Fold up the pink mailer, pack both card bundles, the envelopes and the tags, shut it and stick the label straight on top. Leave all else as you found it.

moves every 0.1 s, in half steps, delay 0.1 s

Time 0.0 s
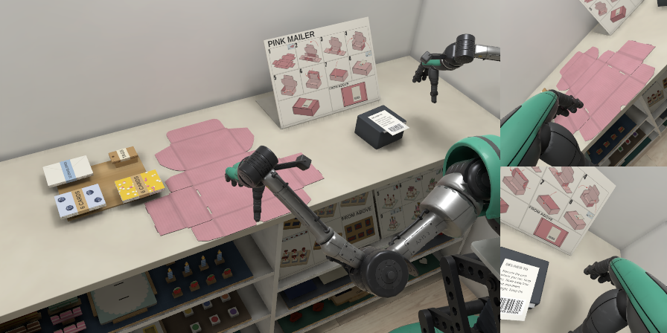C542 R641725598500600500477500597096t515488623i521606624m504606625r487607622l472604602e730683553 L504718467499600500522501403096t515512623i521394624m504394625r487393622l472396602e568717414

hold
R500498500 L500498500
R500496500e501504502 Le497504503
Re502510504
Re500514506 L502498499e494512507
R500496500e500514506 L500496500e491514510
Re499520509 Le489518515
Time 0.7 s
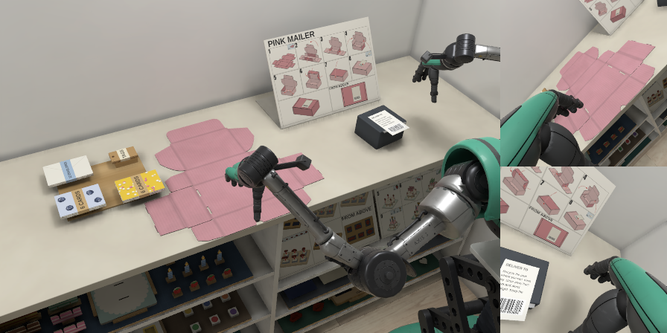C542 R641725598499600500477500597096t515488623i521606624m504606625r487607622l472604602e730684554 L504718467499600500522501403096t515512623i521394624m504394625r487393622l472396602e567718415

Re500522511 Le488522518
Re498526512 Le486524519
Re499530513 Le485524521
R500494500e496528512 L500496500e484524524
Re496530512 Le483524526
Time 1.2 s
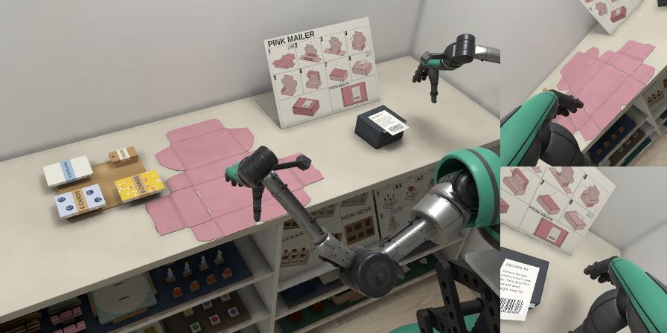C542 R641725598499600500477500597096t515488623i521606624m504606625r487607622l472604602e730691557 L504718467499600501522501403096t515512623i521394624m504394625r487393622l472396602e564724419

Re495528513 Le485522526
Re495532513 Le483524528
Re493532514 Le483522528
R500498500e492530512 Le485516521
Re492528512 Le495508513
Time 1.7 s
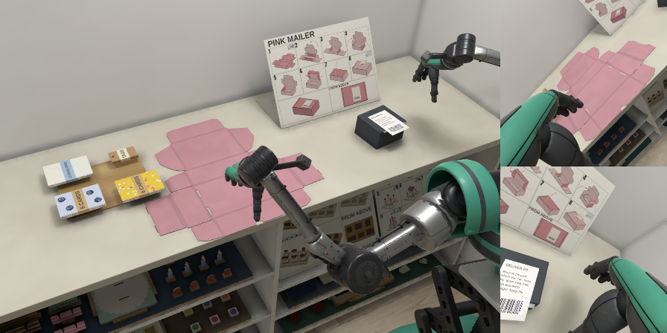C542 R641725598499600500477500597096t515488623i521606624m504606625r487607622l472604602e729699560 L503717467499600501522501403096t515512623i521394624m504394625r487393622l472396602e560730426

R500498500e493522509 Le500502504
Re495522509 L502502499e500502504
R500498500
R500502500e495510504 L500502500
hold
